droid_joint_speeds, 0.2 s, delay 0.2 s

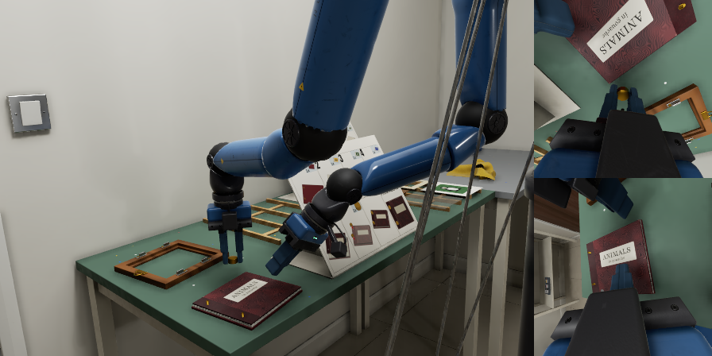R joints -49 -12 89 -18 -38 68, 379 62 58, 57 36 -74, 0 -90 -44, 0. L joints -21 17 64 0 -82 153, 502 52 54, 0 0 -100, 75 67 0, 22. Torso joints 830. Base. Camera -123 747 433, 58 -78 -21, -81 -59 -5

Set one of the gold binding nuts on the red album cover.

[0.01, 0.02, -0.09, -0.02, 0.07, 0.02, 0.99, 0.44, -0.40, 0.57, 0.01, -0.15, 0.33, 1.00, 0.000, 0.000, 0.000, 0.00]
